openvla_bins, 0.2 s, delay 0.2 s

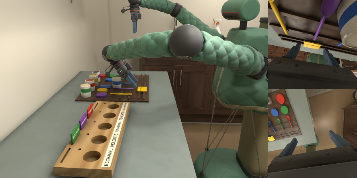R 7 -411 1556, 2 94 34, 7 -34 94, 110. L 6 -31 1209, 63 75 22, 6 -33 94, 78. Base. Camera 429, -1 -94 -34

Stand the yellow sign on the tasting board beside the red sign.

128 128 128 128 128 128 255 133 134 130 128 128 128 180 128 128 128
